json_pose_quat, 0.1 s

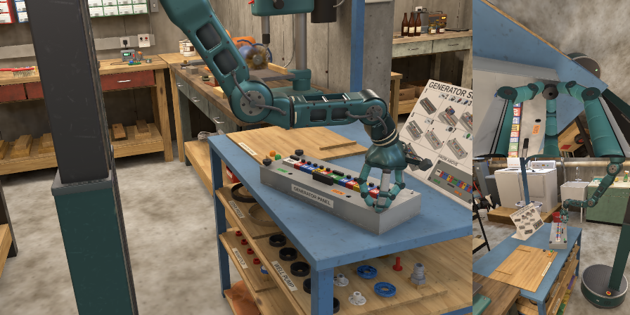R 533 -59 80, -14 -2 -99, -99 -9 14, 23, tips 0 -22 153, 17 10 153, -16 9 153. Base. Camera -8 -963 576, 20 92 -34, 97 -24 -6
{"arm": {"position": [0.533, -0.059, 0.080], "rotation": [0.054, 0.737, -0.672, -0.047], "gripper": 0.023, "thumb": [0.000, -0.022, 0.153], "index": [0.017, 0.010, 0.153], "middle": [-0.016, 0.009, 0.153]}, "base": [0.000, 0.000, 0.000]}

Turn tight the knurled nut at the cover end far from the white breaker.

{"arm": {"position": [0.532, -0.058, 0.081], "rotation": [0.060, 0.826, -0.560, -0.040], "gripper": 0.025, "thumb": [0.000, -0.023, 0.152], "index": [0.018, 0.011, 0.151], "middle": [-0.017, 0.010, 0.152]}}
